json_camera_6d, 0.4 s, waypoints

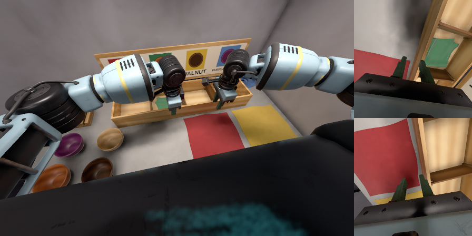R 191 -69 564, -1 50 87, -20 -85 49, 34. L -21 -42 542, -2 48 88, -24 -86 46, 34. Base. Head -12 55. Camera 550, 0 -57 -82
{"right": {"position": [0.191, -0.069, 0.564], "rotation": [-0.981, 0.166, -0.103, -0.195, -0.849, 0.490], "gripper": 0.034}, "left": {"position": [-0.021, -0.042, 0.542], "rotation": [-0.971, 0.199, -0.130, -0.236, -0.856, 0.459], "gripper": 0.034}, "base": [0.000, 0.000, 0.000], "head": [-0.201, 0.967]}

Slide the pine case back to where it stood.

{"right": {"position": [0.148, -0.103, 0.585], "rotation": [-0.981, 0.164, -0.106, -0.195, -0.863, 0.466], "gripper": 0.034}, "left": {"position": [-0.047, -0.067, 0.559], "rotation": [-0.981, 0.165, -0.105, -0.195, -0.867, 0.460], "gripper": 0.031}, "base": [0.000, 0.000, 0.000], "head": [-0.201, 0.967]}
